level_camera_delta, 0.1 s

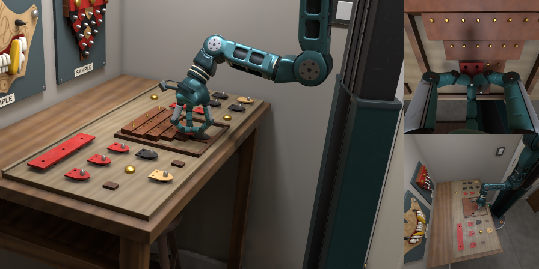R 6 565 1332, 0 100 0, 80 0 60, 7, tips 0 -12 136, 10 6 136, -10 6 136. Base. Camera 601, 3 39 92, 100 -7 0

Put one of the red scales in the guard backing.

R500506499500500500493t500507496i491494493m509494493 B500500500
